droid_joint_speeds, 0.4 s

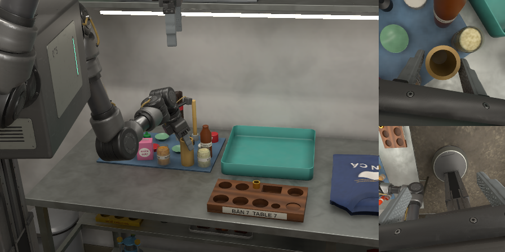R joints 157 -5 -119 99 -37 60 -154, 385 33 657, 0 0 -100, 0 -100 0, 110. L joints 13 -5 68 100 8 -83 -45, 336 592 92, 32 20 -93, 54 -84 0, 57. Torso joints 923. Base. Camera 531 -1203 1004, -9 90 -42, 100 8 -5

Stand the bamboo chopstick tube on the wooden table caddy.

[0.00, 0.00, 0.00, 0.00, 0.00, 0.00, 0.00, 0.00, 0.00, 0.00, 0.00, 0.00, 0.00, 0.00, 0.00, 0.59, 0.000, 0.000, 0.000, 0.000]
